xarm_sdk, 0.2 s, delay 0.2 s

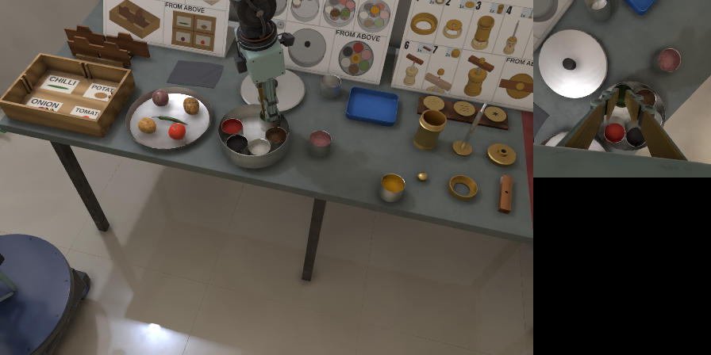R 801 495 76, 11 7 -99, 54 -84 0, 30. Base. Camera 997 -366 955, -14 59 -80, 97 24 1
arm.set_servo_cartesian([800.7, 494.6, 76.5, 179.9, -7.4, 32.7])
arm.set_gripper_position(146)
base.move(0.0, 0.0, 0.0)

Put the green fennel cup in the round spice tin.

arm.set_servo_cartesian([800.5, 494.4, 59.3, 179.9, -7.6, 32.7])
arm.set_gripper_position(98)
base.move(0.1, 0.0, 0.0)
